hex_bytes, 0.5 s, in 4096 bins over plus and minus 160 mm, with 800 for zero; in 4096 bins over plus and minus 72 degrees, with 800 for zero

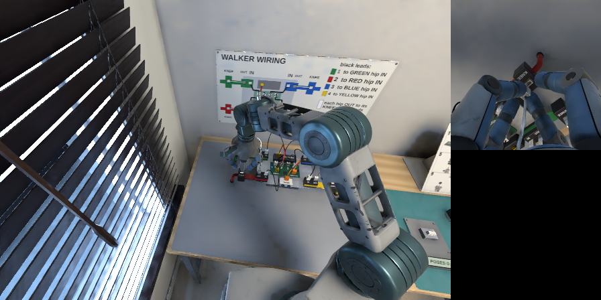R 70 667 509, 0 100 0, 12 0 99, 2, tips 0 -12 156, 30 0 159, 0 10 157, -27 0 160. Base. Camera 806, 0 75 66, 100 0 0

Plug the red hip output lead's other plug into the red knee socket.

8108358458037D2822FFF800800800800800800800800800800800800800800800
